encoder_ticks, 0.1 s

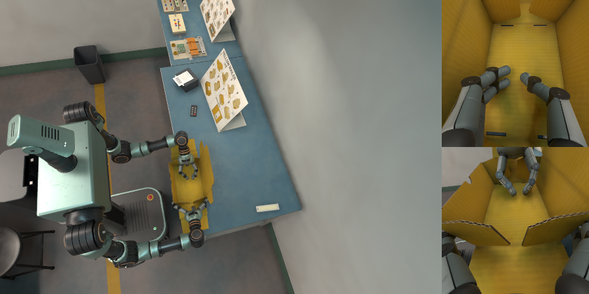R joints 2 11 87 76 -87 1, 436 -95 833, 5 91 -41, 100 -7 -2, 126, tips 0 -96 130, 12 97 132, -12 94 134. L joints 7 -8 93 37 -96 1, 456 29 825, 2 -70 -72, -100 5 -8, 15, tips 0 17 145, 12 -16 146, -12 -16 146. Torso joints 734. Base. Camera 411 -397 2167, 18 38 -91, 96 -26 8
2067,2172,3033,2917,1060,2058,126,0,-96,130,12,97,132,-12,94,134,2123,1961,3102,2468,958,2060,15,0,17,145,12,-16,146,-12,-16,146,734,0,0,2048

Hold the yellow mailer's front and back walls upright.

2078,2177,3035,2927,1044,2079,126,0,-94,133,12,95,134,-12,93,135,2127,1961,3085,2466,962,2058,22,0,16,145,12,-16,146,-12,-30,151,733,0,0,2048
